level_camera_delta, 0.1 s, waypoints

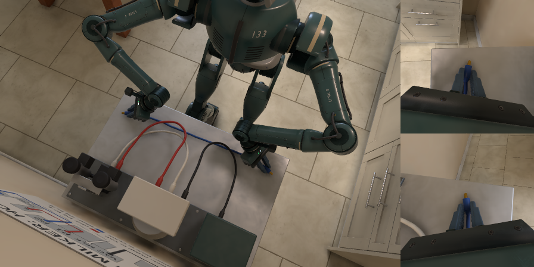R -281 1055 458, -67 75 2, 3 -1 100, 16. L 256 1055 230, 50 74 -46, -67 -1 -74, 16. Base. Camera 1072, 0 94 33, 100 0 0

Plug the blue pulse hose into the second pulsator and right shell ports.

R500480500501502501485 L500480500501499500484 B500500500
